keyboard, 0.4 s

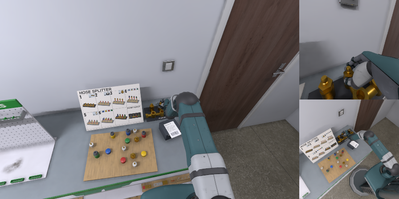R 81 860 759, -52 72 45, 59 -8 81, 22, tips 8 32 122, 25 62 124, 8 76 126. Base. Camera 927, 0 72 69, 100 0 0

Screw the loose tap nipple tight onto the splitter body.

> z23 thumb 6 -14 1 index 0 14 1 middle 0 0 -1 B 0 0 -0.1
